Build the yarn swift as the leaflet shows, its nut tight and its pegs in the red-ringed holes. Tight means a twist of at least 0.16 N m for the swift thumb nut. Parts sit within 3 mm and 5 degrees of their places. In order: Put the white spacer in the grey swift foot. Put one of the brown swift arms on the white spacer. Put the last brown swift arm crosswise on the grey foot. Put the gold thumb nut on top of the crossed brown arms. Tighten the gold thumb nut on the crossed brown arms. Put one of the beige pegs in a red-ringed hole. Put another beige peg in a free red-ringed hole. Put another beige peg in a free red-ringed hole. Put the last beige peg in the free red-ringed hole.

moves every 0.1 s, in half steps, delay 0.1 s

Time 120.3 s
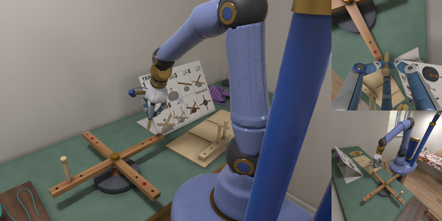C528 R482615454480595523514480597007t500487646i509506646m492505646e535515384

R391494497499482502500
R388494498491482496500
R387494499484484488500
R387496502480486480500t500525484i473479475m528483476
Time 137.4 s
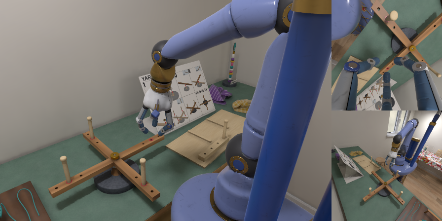C528 R495606420484598512421480557038t500473646i523513646m476514647e560513362

R574504588516518505500
R581504583511520498500
R584504578508520496500
R589504575506520495500
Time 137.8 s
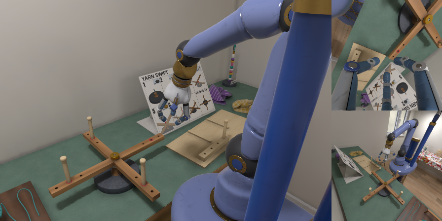C528 R511607438484596522429474565038t500473646i523513646m476514647e562513362

R593504570505522494500
R594504568505522494500
R595506566503522492500
R599506564501520491500
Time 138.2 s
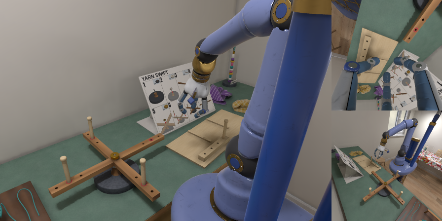C528 R531608452491596526439474575038t500473646i523513646m476514647e559513366

R597508563494520491500
R596510565486518492500
R596518565479516495500
R593530562475514494500
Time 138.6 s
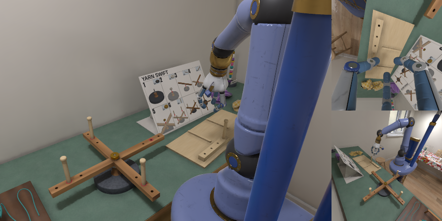C528 R551610465498599517448485584038t500473646i523513646m476514647e551513382

R585546557475512497500
R569560548478510499500
R546560528486508499500
R524552515493504500500
